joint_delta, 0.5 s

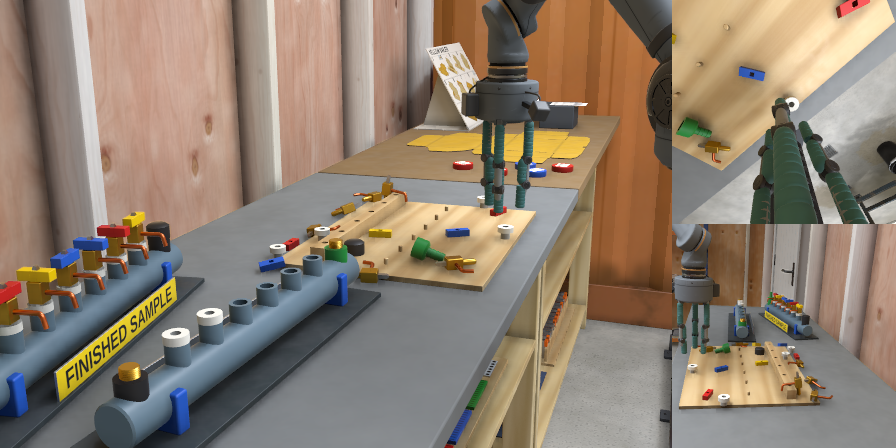R joints 55 -10 38 90 -16 61 -61, 438 -418 80, 0 1 -100, -1 -100 -1, 44. Torso joints 730. Base. Camera 178 859 397, 39 -88 -27, -92 -40 -2

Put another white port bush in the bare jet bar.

R509508521475496501480500 B500500500
